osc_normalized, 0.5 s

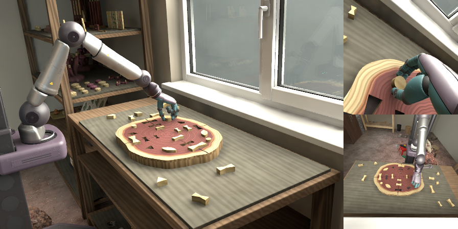R 630 -63 62, 0 2 -100, 99 -13 0, 26, tips 16 27 125, 21 68 125, 5 68 126, -10 40 66, -22 39 60. Base. Camera -97 -1412 582, 46 83 -31, 86 -50 -6

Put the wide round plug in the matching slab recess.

[0.001, 0.000, 0.050, 0.000, 0.000, 0.000, 0.09, 0.019, -0.152, 0.023, 0.001, 0.074, 0.013, -0.012, 0.088, -0.001, 0.000, 0.000, 0.000, 0.000, 0.000, 0.000, 0.000, 0.000, 0.000]
